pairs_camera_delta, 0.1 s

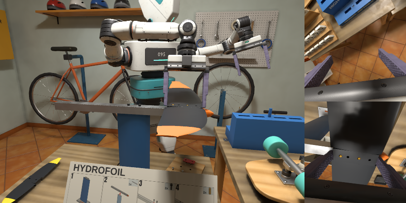R 113 7 650, -5 100 -4, 99 5 -14, 120. L 542 -168 993, 22 98 0, -81 18 55, 128. Base. Camera 588, 1 -96 -27

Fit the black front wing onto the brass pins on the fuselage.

R: position x=+0 y=+0 z=+0 grip=+8 | L: position x=+0 y=+0 z=+0 | base forward=+0 left=+0 turn_left=+0.0
